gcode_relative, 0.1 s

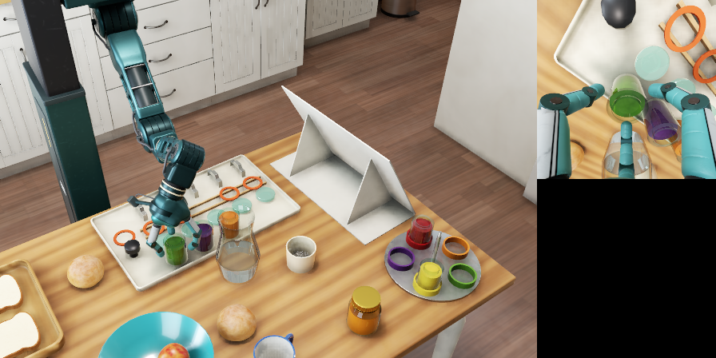R -13 -527 70, 0 1 -100, 96 29 1, 69, tips 0 -43 153, 37 21 153, -37 21 153. Base. Camera -333 -1534 1155, 39 66 -65, 86 -50 0

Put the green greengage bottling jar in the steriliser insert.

G91 G1 X-0.4 Y-0.2 Z-0.2 A-0.3 B0.3 C0.0 S69.4
